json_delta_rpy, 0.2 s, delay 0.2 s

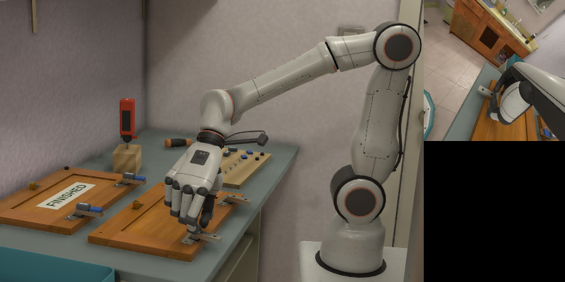R 421 139 839, 6 1 -100, 27 96 2, 5, tips 24 47 155, 25 86 157, 9 62 105, -14 57 94, -31 56 85. Camera 274 1383 1391, 10 -96 -26, -99 -11 3

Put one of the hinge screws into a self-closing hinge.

{"arm": {"position": {"x": -0.6, "y": -45.5, "z": 0.0}, "rotation": {"roll": -1.6, "pitch": -0.4, "yaw": -6.6}, "grip": 0.02, "thumb": {"thumb_x": 0.0, "thumb_y": 1.5, "thumb_z": -0.3}, "index": {"index_x": 0.0, "index_y": -0.5, "index_z": -0.1}, "ring": {"ring_x": 0.1, "ring_y": 1.2, "ring_z": 0.5}, "little": {"little_x": 0.0, "little_y": 0.0, "little_z": 1.0}}}
